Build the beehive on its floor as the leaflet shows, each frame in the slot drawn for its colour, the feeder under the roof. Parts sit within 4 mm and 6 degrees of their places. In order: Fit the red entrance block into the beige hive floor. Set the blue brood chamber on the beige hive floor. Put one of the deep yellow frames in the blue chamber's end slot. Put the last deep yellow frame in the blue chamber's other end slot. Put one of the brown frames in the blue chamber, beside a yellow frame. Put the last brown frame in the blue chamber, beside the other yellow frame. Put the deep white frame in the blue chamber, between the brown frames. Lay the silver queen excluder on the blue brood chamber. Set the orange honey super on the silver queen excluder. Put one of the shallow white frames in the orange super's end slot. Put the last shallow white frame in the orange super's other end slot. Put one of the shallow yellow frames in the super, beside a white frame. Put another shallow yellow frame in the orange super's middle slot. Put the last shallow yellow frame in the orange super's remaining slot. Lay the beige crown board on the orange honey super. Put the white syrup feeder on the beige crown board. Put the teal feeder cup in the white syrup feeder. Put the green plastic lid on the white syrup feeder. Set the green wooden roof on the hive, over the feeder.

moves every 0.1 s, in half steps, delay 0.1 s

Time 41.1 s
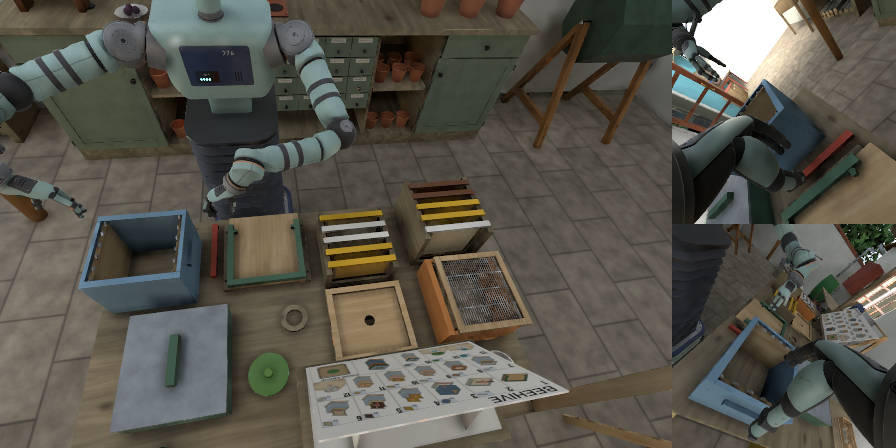C556 R347670370500600500600500492081t513490603i518589604m503590605e305640438 L431701394501600493598500519027t513478604i518440605m504437605e514662440

L483542497496504499500t502483494i499514496m500509498
L483542497494504500500t500499500i500501500m500501500
L483544497t499507501i500496501m500500501
L483544497497502500500
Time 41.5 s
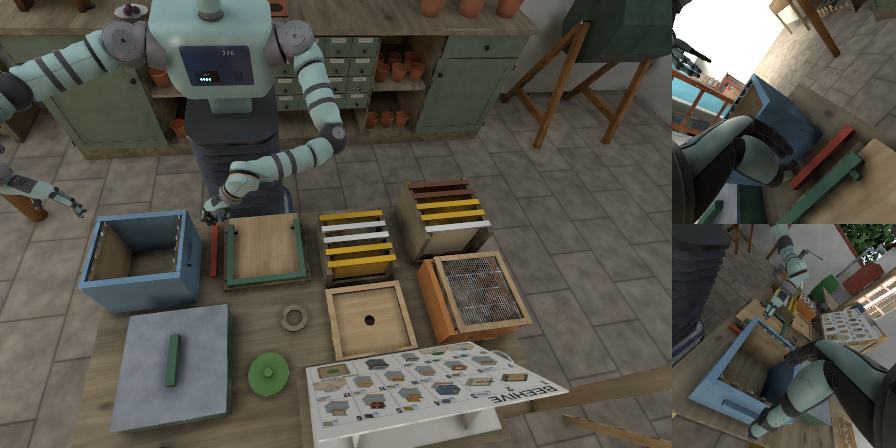C556 R347670370500600500600500492081t513490603i518589604m503590605e305640438 L427711393502600490599500517011t514470602i517448604m504443604e508668441

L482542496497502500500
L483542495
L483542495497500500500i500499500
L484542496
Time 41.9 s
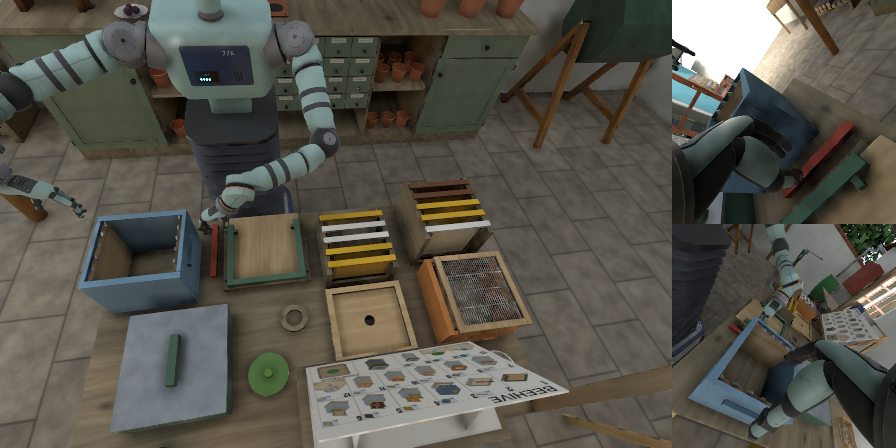C556 R347670370500600500600500492081t513490603i518589604m503590605e305640438 L423722391502599490599500516026t512480604i517442605m504441605e502672442

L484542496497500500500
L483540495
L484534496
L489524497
